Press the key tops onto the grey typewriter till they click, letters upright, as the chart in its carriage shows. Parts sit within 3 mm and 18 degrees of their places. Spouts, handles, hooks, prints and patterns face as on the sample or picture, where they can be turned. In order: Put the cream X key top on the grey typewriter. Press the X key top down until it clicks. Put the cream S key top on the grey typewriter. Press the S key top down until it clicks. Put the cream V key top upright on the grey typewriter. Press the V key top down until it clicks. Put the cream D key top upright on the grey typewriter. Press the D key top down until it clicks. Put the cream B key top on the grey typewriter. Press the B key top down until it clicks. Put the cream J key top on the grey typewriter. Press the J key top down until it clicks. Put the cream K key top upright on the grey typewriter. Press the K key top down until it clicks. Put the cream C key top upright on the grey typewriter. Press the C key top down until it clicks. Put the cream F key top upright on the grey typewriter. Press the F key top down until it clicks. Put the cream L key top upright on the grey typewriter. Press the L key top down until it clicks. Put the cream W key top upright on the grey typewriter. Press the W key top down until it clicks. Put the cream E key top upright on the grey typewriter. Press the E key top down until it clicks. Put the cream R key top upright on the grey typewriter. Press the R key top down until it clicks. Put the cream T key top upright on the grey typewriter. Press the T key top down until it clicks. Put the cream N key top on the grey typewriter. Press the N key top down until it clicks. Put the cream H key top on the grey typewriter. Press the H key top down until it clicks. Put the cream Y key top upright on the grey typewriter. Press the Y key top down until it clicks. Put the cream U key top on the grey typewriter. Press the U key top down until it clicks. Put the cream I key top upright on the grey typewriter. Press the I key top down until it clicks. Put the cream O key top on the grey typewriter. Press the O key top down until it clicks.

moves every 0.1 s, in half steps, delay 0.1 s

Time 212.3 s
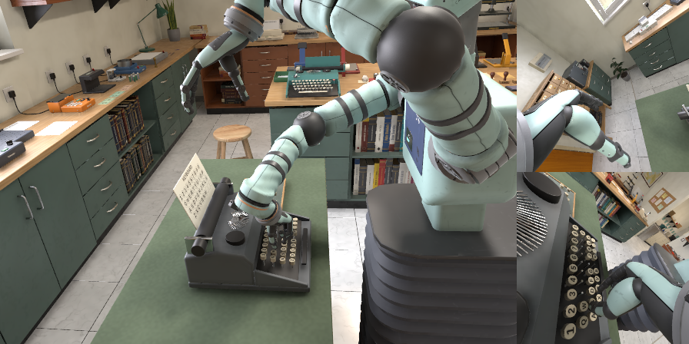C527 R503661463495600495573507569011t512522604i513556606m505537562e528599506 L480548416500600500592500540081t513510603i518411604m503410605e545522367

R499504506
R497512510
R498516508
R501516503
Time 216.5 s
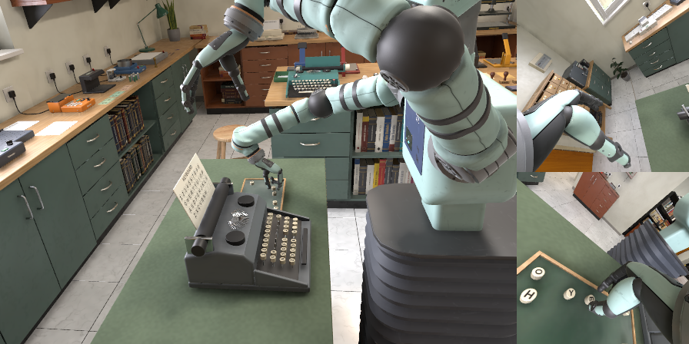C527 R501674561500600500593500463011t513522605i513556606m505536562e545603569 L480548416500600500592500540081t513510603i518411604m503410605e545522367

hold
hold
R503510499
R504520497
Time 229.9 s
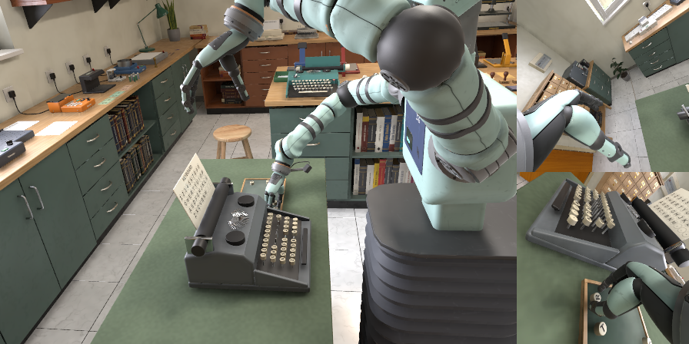C527 R501679535500600500434500425011t512523604i513556606m505537562e570602588 L480548416500600500592500540081t513510603i518411604m503410605e545522367

R501496498
Rt501502500i500496500
Rt500504500i500494500
Rt500504500i500494500
Rt500504500i500493500
Rt500502500
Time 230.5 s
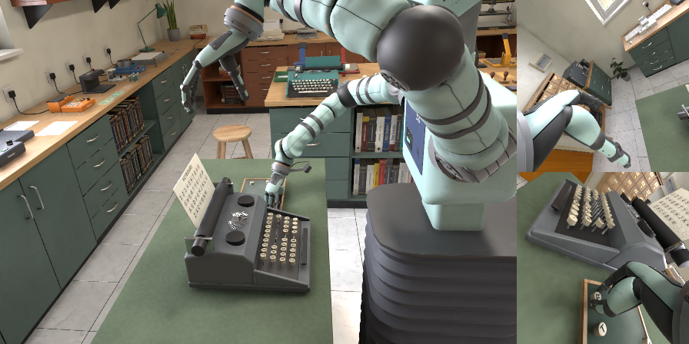C527 R501679535500600500434500425005t513526604i513551606m505537562e570602588 L480548416500600500592500540081t513510603i518411604m503410605e545522367

Rt501503499i501495498
Rt501505498i501494497m500500497
Rt501508498i501494498
Ri501493498
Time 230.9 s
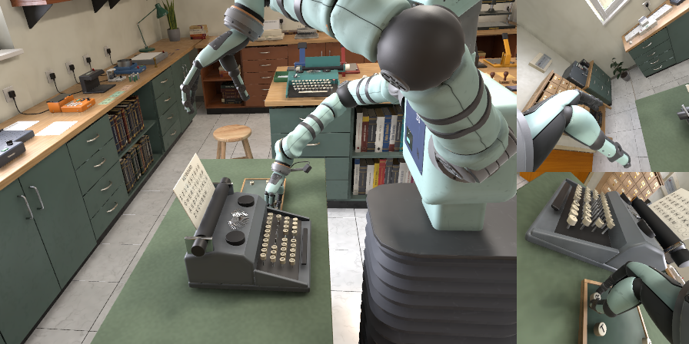C527 R501679535500600500434500425004t513526604i513549605m505537560e570602588 L480548416500600500592500540081t513510603i518411604m503410605e545522367

Rm500500497
hold
R503494499
R503478499
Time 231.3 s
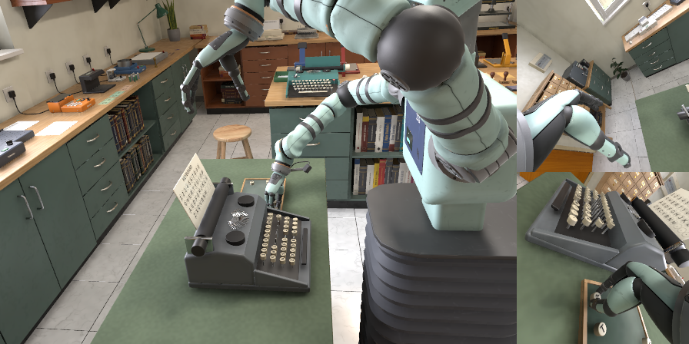C527 R501679535500600500434500425004t513526604i513549606m505537557e570602588 L480548416500600500592500540081t513510603i518411604m503410605e545522367

R502458496500494500500m500500498
R505444487500470500500
R509434473499444502500
R510434464498428504500
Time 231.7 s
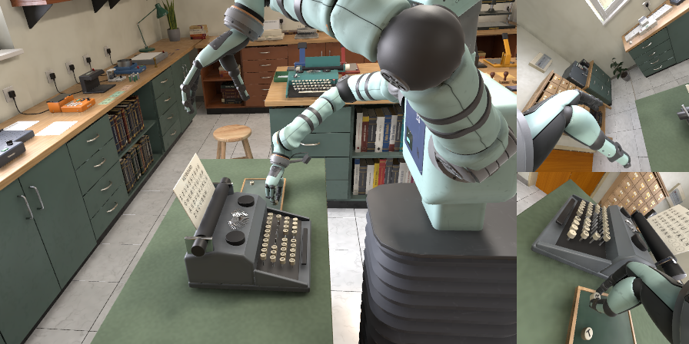C527 R502668532499600500452500412004t513526604i513549606m505537556e569597589 L480548416500600500592500540081t513510603i518411604m503410605e545522367

R509442462498420504500
R508454455498416504500
R505464448498416504500
R502480440498416504500
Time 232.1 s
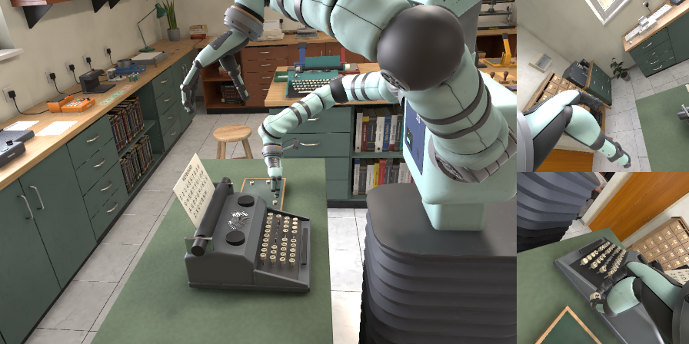C527 R503658523496600497512498401004t513527604i513549606m505537556e559597584 L480548416500600500592500540081t513510603i518411604m503410605e545522367

R499492434500416504500
R498496431502418505500
R500496432503418506500
R499496434503418506500
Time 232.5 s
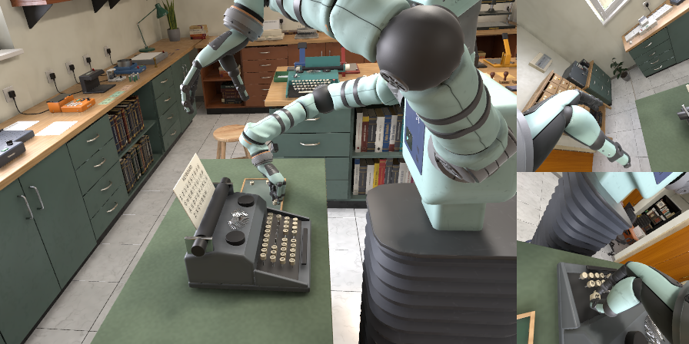C527 R503657508495600495569500428004t513527604i513549606m505537556e543600568 L480548416500600500592500540081t513510603i518411604m503410605e545522367

R499496434503420506500
R499496434503420508500
R499498434504418509500
R500498435504418509500
